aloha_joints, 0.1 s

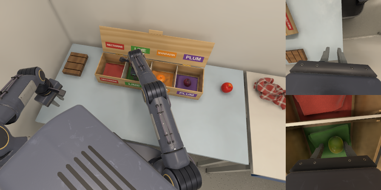R joints -30 89 -17 32 -2 62 120, 638 104 30, 12 4 -99, 99 -1 12, 66. L joints 25 -6 -5 117 -20 61 56, 281 402 242, 0 -1 -100, -98 20 0, 26. Torso joints 566. Base. Camera 37 -58 1003, 42 8 -90, 19 -98 0
[0.436, -0.112, -0.093, 2.038, -0.350, 1.061, 0.984, 0.24, -0.528, 1.547, -0.300, 0.558, -0.038, 1.082, 2.087, 0.60, 0.566, 0.000, 0.000, 0.000]

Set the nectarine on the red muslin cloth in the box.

[0.436, -0.112, -0.093, 2.037, -0.350, 1.061, 0.983, 0.24, -0.528, 1.547, -0.300, 0.558, -0.038, 1.082, 2.087, 0.60, 0.566, 0.000, 0.000, 0.000]
